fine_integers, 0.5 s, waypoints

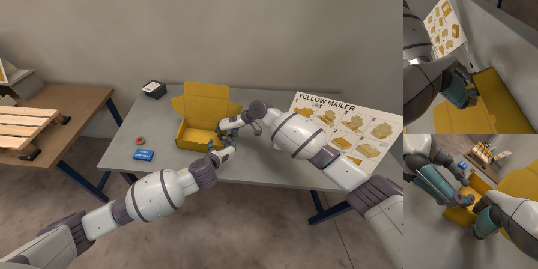R 703 -87 841, 9 4 -100, 15 99 5, 4, tips 20 47 151, 29 71 153, 5 72 152. L 629 -44 900, 91 24 -33, -22 97 9, 39, tips 21 -28 153, 29 -86 154, 5 -88 154. Base. Head 3 49. Camera 154 5 1498, 65 4 -76, 6 -100 0
70339,-8668,84118,2260,30495,727,382,2026,4691,15077,2874,7057,15272,548,7170,15159,62901,-4405,90046,-1567,19064,2345,3893,2086,-2778,15322,2928,-8647,15433,549,-8774,15442,0,0,0,604,8594

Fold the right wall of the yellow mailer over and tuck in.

70490,-8520,84083,2262,30509,792,1227,2046,4167,15128,2872,7589,15295,559,7688,15177,62960,-4254,88149,-1232,19337,2844,4401,2130,-2869,15328,3999,-9645,15560,549,-8751,15439,2,1,1,601,8592
